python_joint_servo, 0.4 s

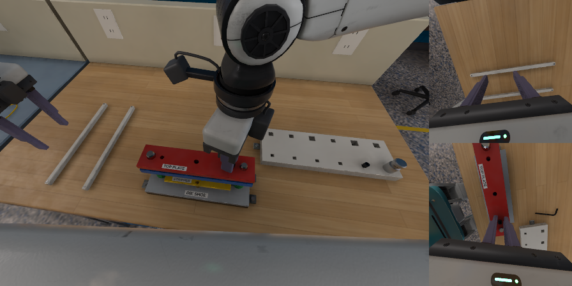R joints 115 19 -98 119 112 -79 30, 306 -25 136, -1 0 -100, 91 -40 -1, 18. L joints 119 81 -117 102 -85 91 -76, 401 461 88, 0 0 -100, 99 -10 0, 73. Torso joints 343. Camera 141 3 450, 56 2 -83, 4 -100 0
right.servo_j([2.013, 0.326, -1.710, 2.076, 1.951, -1.377, 0.529])
right.gripper.move(0.018)
left.servo_j([2.074, 1.417, -2.039, 1.781, -1.491, 1.584, -1.329])
left.gripper.move(0.073)
torso.move(0.343)

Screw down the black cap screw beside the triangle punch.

right.servo_j([1.911, 0.334, -1.607, 2.096, 1.888, -1.474, -0.321])
left.servo_j([2.075, 1.417, -2.039, 1.781, -1.490, 1.585, -1.329])
